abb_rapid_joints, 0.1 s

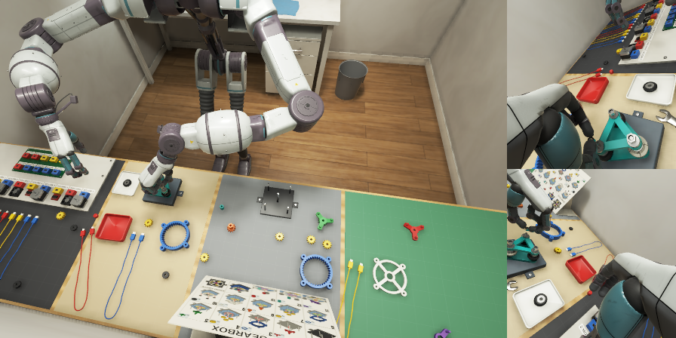R joints 60 70 -41 117 68 -60 12, 651 -333 174, 0 -1 -100, 88 47 -1, 84, tips 21 6 153, 30 110 154, 6 110 155. L joints 85 36 -79 110 46 -62 38, 678 -30 96, 0 0 -100, -78 62 0, 0, tips 24 -42 134, 27 -70 136, 9 -55 80. Torso joints 485. Base. Camera 1069 439 984, -51 -13 -85, -18 98 -4
T_ROB_R: MoveAbsJ [60.2,69.8,-41.1,116.5,67.7,-59.9,12.3], vmax, fine, tool0;
T_ROB_R: g_MoveTo 84.0;
T_ROB_R: Set_thumb [21.4,5.7,153.4];
T_ROB_R: Set_index [30.1,109.8,154.4];
T_ROB_R: Set_middle [6.0,110.5,154.5];
T_ROB_L: MoveAbsJ [85.2,36.2,-78.5,109.6,46.5,-61.6,37.5], vmax, fine, tool0;
T_ROB_L: g_MoveTo 0.0;
T_ROB_L: Set_thumb [24.3,-42.0,133.5];
T_ROB_L: Set_index [27.4,-69.6,135.7];
T_ROB_L: Set_middle [8.6,-54.7,79.9];
Set_torso [485.4];
Set_base [0.0,0.0,0.0];

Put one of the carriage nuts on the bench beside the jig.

T_ROB_R: g_MoveTo 83.8;
T_ROB_R: Set_thumb [21.4,5.6,153.4];
T_ROB_R: Set_index [30.1,109.9,154.3];
T_ROB_R: Set_middle [6.0,110.6,154.5];
T_ROB_L: MoveAbsJ [84.8,36.9,-77.8,110.9,44.9,-63.9,41.3], vmax, fine, tool0;
T_ROB_L: Set_thumb [25.1,-48.2,130.8];
T_ROB_L: Set_index [28.3,-64.2,132.8];
T_ROB_L: Set_middle [8.6,-55.1,79.4];
Set_base [0.0,0.2,0.0];
